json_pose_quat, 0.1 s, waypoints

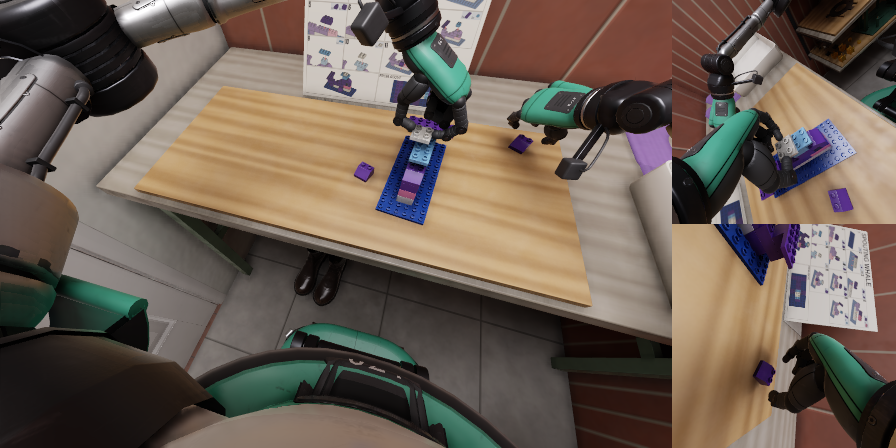R 638 -259 62, 50 -33 -80, 56 83 0, 32, tips 15 14 124, 15 79 125, 6 43 74, -10 40 66, -21 39 59. L 485 -26 140, 2 6 -100, 18 98 7, 15, tips 17 -26 107, 17 -68 108, 6 -44 65, -10 -43 58, -22 -41 52. Base. Camera 141 19 420, 46 16 -87, 25 -97 -4
{"right": {"position": [0.638, -0.259, 0.062], "rotation": [0.300, 0.276, 0.909, -0.089], "gripper": 0.032, "thumb": [0.015, 0.014, 0.124], "index": [0.015, 0.079, 0.125], "middle": [0.006, 0.043, 0.074], "ring": [-0.010, 0.040, 0.066], "little": [-0.021, 0.039, 0.059]}, "left": {"position": [0.485, -0.026, 0.140], "rotation": [0.005, 0.089, 0.995, 0.032], "gripper": 0.015, "thumb": [0.017, -0.026, 0.107], "index": [0.017, -0.068, 0.108], "middle": [0.006, -0.044, 0.065], "ring": [-0.010, -0.043, 0.058], "little": [-0.022, -0.041, 0.052]}, "base": [0.000, 0.000, 0.000]}

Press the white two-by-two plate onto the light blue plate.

{"right": {"rotation": [0.301, 0.274, 0.909, -0.088], "gripper": 0.033, "index": [0.015, 0.080, 0.125], "ring": [-0.010, 0.041, 0.066]}, "left": {"position": [0.481, -0.031, 0.139], "rotation": [0.002, 0.080, 0.996, 0.031], "gripper": 0.000, "thumb": [0.018, -0.030, 0.105], "index": [0.018, -0.064, 0.106], "ring": [-0.010, -0.043, 0.057]}, "base": [0.000, 0.000, 0.001]}
